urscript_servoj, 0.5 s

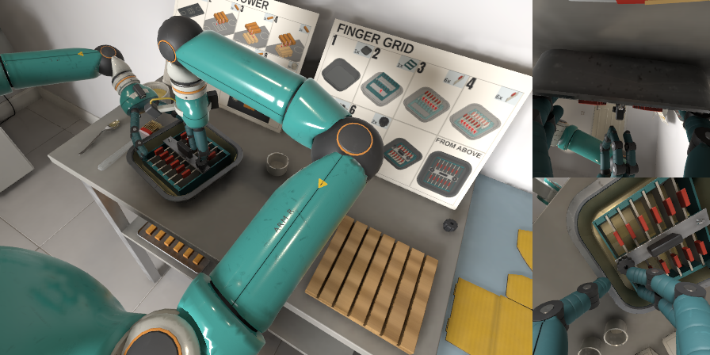R joints 130 58 -72 102 109 -98 39, 478 -79 110, 1 1 -100, 80 60 1, 22, tips 0 -20 144, 12 14 144, -12 25 146. L joints 115 58 -87 72 -19 75 0, 537 41 49, -40 -78 -48, 90 -43 -6, 126, tips 0 73 146, 12 -73 147, -12 -73 146. Torso joints 341. Camera 68 -328 594, 61 15 -78, 29 -96 4
servoj([2.2754, 1.0038, -1.2532, 1.7834, 1.8959, -1.7026, 0.6844]) # right
rq_move(210) # right
set_thumb([0.000, -0.020, 0.144]) # right
set_index([0.012, 0.014, 0.144]) # right
set_middle([-0.012, 0.025, 0.146]) # right
servoj([2.0012, 1.0188, -1.5162, 1.2626, -0.3283, 1.3131, 0.0018]) # left
rq_move(0) # left
set_thumb([0.000, 0.073, 0.146]) # left
set_index([0.012, -0.073, 0.147]) # left
set_middle([-0.012, -0.073, 0.146]) # left
set_torso([0.341])

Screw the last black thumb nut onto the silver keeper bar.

servoj([2.1585, 1.3498, -1.2088, 1.8553, 1.8856, -1.7413, 0.2284]) # right
rq_move(192) # right
set_thumb([0.000, -0.024, 0.145]) # right
set_index([0.012, 0.024, 0.146]) # right
set_middle([-0.012, 0.024, 0.146]) # right
servoj([1.9978, 1.0185, -1.5178, 1.2639, -0.3355, 1.3151, -0.0079]) # left
set_thumb([0.000, 0.071, 0.146]) # left
set_index([0.012, -0.074, 0.147]) # left
set_torso([0.340])
